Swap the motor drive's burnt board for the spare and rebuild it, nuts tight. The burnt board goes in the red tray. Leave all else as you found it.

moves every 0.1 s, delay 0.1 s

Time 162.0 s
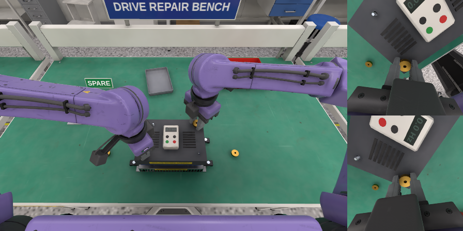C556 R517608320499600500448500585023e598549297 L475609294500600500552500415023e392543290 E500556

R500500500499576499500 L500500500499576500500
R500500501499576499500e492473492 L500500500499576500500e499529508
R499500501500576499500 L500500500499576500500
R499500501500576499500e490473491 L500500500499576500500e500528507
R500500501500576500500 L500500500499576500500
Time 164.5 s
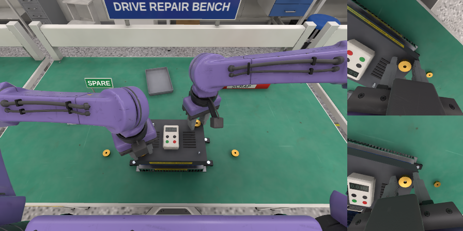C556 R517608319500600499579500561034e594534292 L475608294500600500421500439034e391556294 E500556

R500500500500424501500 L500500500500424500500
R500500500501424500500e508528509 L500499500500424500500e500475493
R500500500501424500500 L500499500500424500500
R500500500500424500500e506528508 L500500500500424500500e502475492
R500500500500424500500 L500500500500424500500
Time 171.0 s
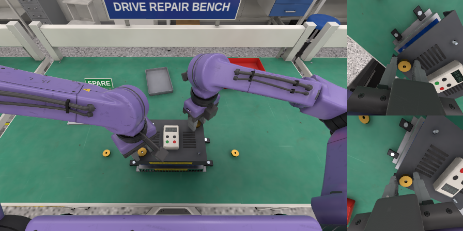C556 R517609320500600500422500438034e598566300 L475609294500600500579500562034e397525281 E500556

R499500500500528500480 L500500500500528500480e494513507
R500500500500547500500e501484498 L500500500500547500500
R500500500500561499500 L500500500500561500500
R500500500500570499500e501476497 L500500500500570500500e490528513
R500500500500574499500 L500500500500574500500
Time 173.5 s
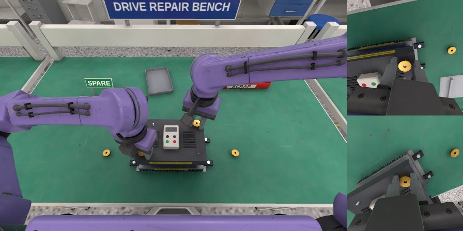C556 R517609320500600500597500475034e589523288 L475609294500600500403500524034e392567296 E500556

R500500500500429500500e516529514 L500500500500430500500e497476496
R501500500500425500500 L500500500500426500500
R500500500500424500500e514531513 L500500500500424500500e498474494
R500500500500425500500 L500500500500424500500
R500500500500424500500e510530511 L500500500500424500500e499474493
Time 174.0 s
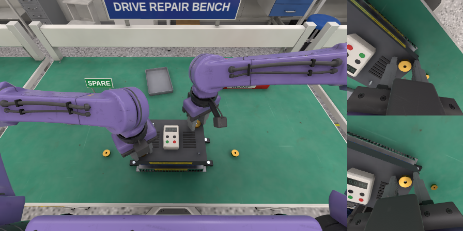C556 R517609319500600500572500570034e595535293 L475609294500600500428500431034e391557294 E500556

R500500500500424501500 L500499500500424500500
R501500500500424501500e508529509 L500499500500424500500e500475492
R500500500500424501500 L500499500500424500500
R500500500500424500500e505528508 L500500500500424500500e502476492
R500500500501424500500 L500500500500424500500
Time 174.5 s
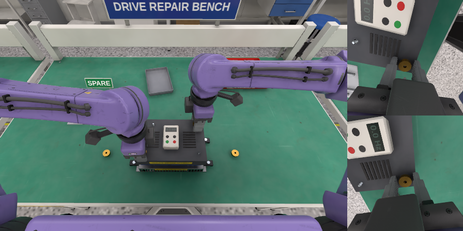C556 R517609319500600499484501599034e597544296 L475609294500600500515500401034e391548291 E500556

R500500501501425500500e504528506 L500500500500424500500e504475491
R500500500500425501500 L500500500500424500500
R500500500500424501500e502527506 L500500500500424500500e505474489
R500500500500424501500 L500500500500424500500e506474489
R500500500500424500500 L500499500501424500500
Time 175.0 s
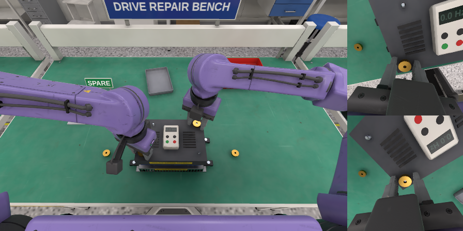C556 R517609320500600499403500524034e599557299 L475609294500600500597500476034e394535286 E500556

R500500500500426500500e499527504 L500499500501426500500e509473487
R500500500500435500500 L500499500500435500500
R500500500500449501500 L500500500500449500500
R500500500500478500500 L500500500500478500500
R500500500500507500479 L500500500500507500480e498504502
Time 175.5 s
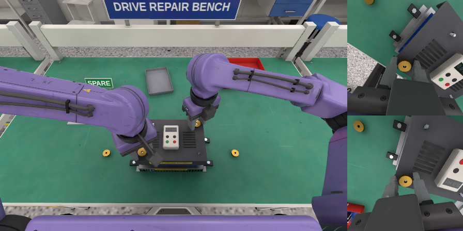C556 R517609320500600499416500446034e598565300 L475609294500600500584500554034e397525282 E500556

R500500500500535500500e502489498 L500500500500535500500
R500500500501553500500 L500500500500553500500
R500500500500564500500e501479497 L500500500500564500500e490526513
R500500500500568499500 L500500500500568500500
R500500500500569499500e500477496 L500500500500569500500e492528512
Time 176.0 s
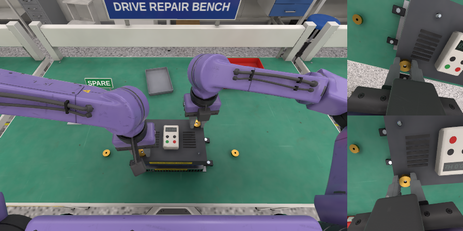C556 R517609319500600500400500510023e599558299 L475609294500600500600500490023e394533286 E500556

R500500500500569499500 L500500500500569500500
R500500500500569499500e498477496 L500500500499569500500e494527511
R500500500500569499500 L500500500499569500500
R500500500500569499500e496477495 L500500500499569500500e497526510
R500500500499569499500 L500500500500569500500
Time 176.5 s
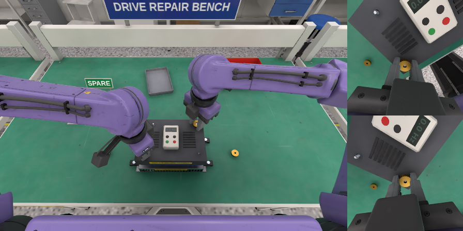C556 R517609319500600500451500587023e598549297 L475609294500600500548500413023e392544290 E500556

R500500500499569499500 L500500500500569500500e498526508
R500500501499570500500e494475493 L500500500500570500500
R500500501500570500500 L500500500500570500500
R500500501500570500500e492476493 L500500500500569500500e500524506
R500500501500569499500 L500500500499569500500
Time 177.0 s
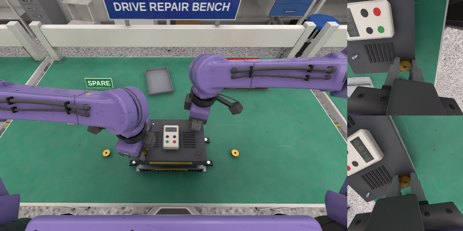C556 R517609319500600500545500589023e596538294 L475609294500600500455500411023e391554293 E500556

R500500501500569499500e490476492 L500500500499569500500e501525506
R500500501500569499500 L500500500499570500500
R500500501500568500500e488475490 L500500500500568500500e503526506
R500500501500560500500 L500500500500560500500
R500500501500549500500 L500500500500549500500
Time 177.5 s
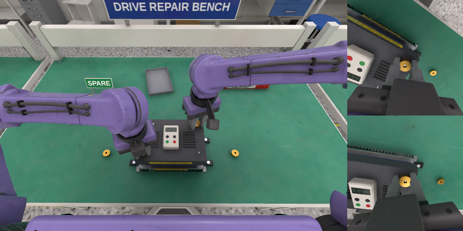C556 R517609319500600500598500517023e592528290 L475609294500600500401500483024e391563295 E500556

R500500501500533500500e493488494 L500500500500532500500
L500500500500518500500
hold
hold
hold
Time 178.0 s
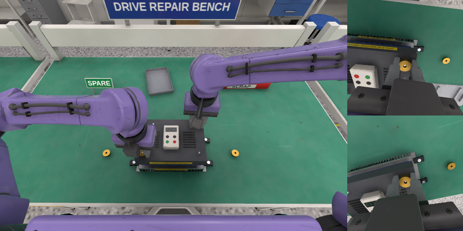C556 R517609319500600500600500490024e590525289 L475609294500600500400500510024e392566295 E500556

hold
R500500500500502500513 L500500500500502500512
hold
hold
hold
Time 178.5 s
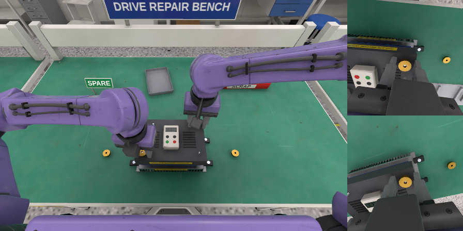C556 R517609320500600500599500489037e590525288 L475609294500600500401500511036e392566295 E500556

R500496500 L500496499
R500489500 L500489499
R503480499500497500500 L497480501500496500500
R510472496500491500500 L490472503500491500500e492480491
R523473491500479500500e528504483 L477473506500479500500e480481480
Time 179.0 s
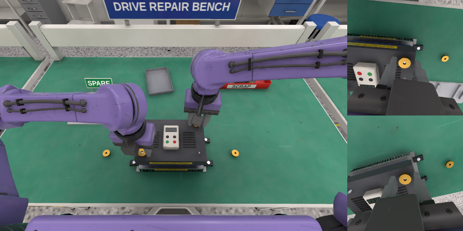C556 R518604319500600500600500492037e592524286 L474604295500600500400500508036e391562294 E500556

R539481485500464500500e545517479 L461481510500464500500e466486465
R553490479500450500500e558531473 L447490514500450500500e456493450
R564497476500440500500e565542465 L436496517500440500500e454498439
R568503474500435500500e564551458 L432502518500435500500e457504435
R568510473500432499500e559557453 L432509517500433501500e464510436
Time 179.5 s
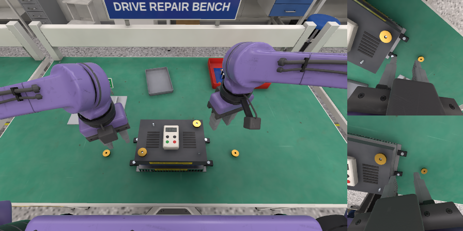C556 R539599312499600500584501554037e614536274 L454599300501600500416501445036e375559275 E500556

R558524477500435499500 L441524515499435501500
R544542482500440499500 L455542511499441501500
R527557489500449499500 L471557507500449501500
R514564494500459499500 L484564504500459501500
R506558497500470499500 L493558502500470501500
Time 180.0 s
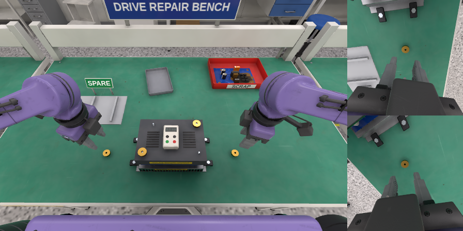C556 R555615305499600500520500598037e627556262 L437615305500600500480500402036e367565258 E500556

R502544498500479499500 L497544500500480500500
R501528499500487500500 L499528499501488500500
R500514499 L500514499
hold
L500501500500499500500
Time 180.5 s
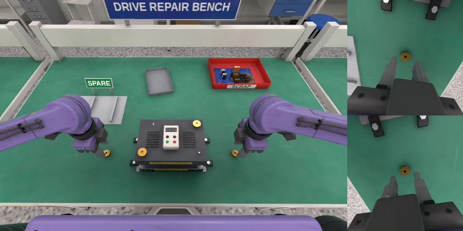C556 R556627305500600499500501600037e628559263 L436627305500600500499500400036e367568258 E500556

hold
hold
R500505500 L500506499
R499512500 L499512499
R499520500 L499520498
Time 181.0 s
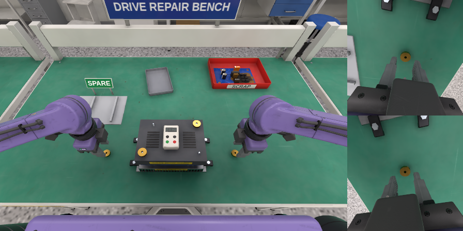C556 R556629305500600499501501600037e627559263 L436629305500600500499500400036e367568258 E500556

R499525500 L499525499
R499524500501500500500 L499525499
R500520500 L500520500
R500512500 L500512500
R500506500500500500477 L500506500500500500478
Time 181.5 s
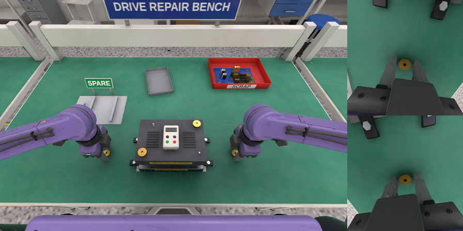C556 R556637305500600500500500600037e627561265 L436637304500600500499500400036e367570258 E500556

hold
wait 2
R500499500 L500500500
R500493500e500502498 L500494500500499500500
R500484500500498500500e502500495 L500484500500498500500
R500468500500492500500e502496493 L500467500500492500500
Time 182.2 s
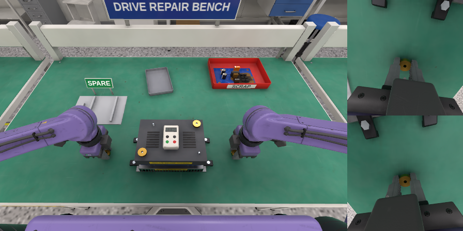C556 R556636305500600500500500600023e627561265 L436637304500600500500500400023e367570258 E500556

R500452500500485500500 L500450499500485500500
R500437500500478500500 L501435499500477500500
R499428499500472500500 L501426500500472500500
R495423498500466500500 L507423502500465500500e505481513
R488426496500459500500 L515425505500459500500
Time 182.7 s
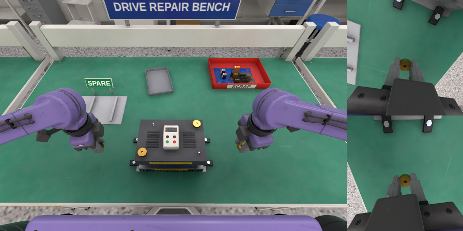C556 R556615305500600500475500597023e628555261 L436614305500600500526500403023e367564258 E500556

R474440493500449499500 L532441510499449500500
R461458490500440499500e479471530 L547460516499440500500
R450477486499433500500e473476540 L561479520499434500500
R443490485499431501500e468483546 L568491523500431500500
R440497483499430501500e462486549 L573497523501429500500e554461554
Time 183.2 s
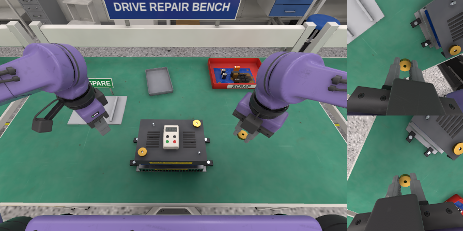C556 R543595301501600500415501553023e619544273 L451595310499600499586500448023e378550278 E500556

R440500482499431501500e458491550 L572499523501430500500e559462547
R444501483500436501500e458497546 L565501521501437499500e556467537
R451504486500445501500 L555503518501447499500e549474527
R465509490500462502500 L538509512501464499500
R479514494499477501500 L523514507501478499500
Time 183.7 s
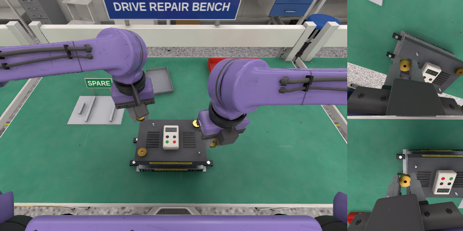C556 R522595296501600500403501474023e605542288 L475595317499600499596501527023e396538291 E500556

R490512497 L511512503
L504508501
hold
hold
hold
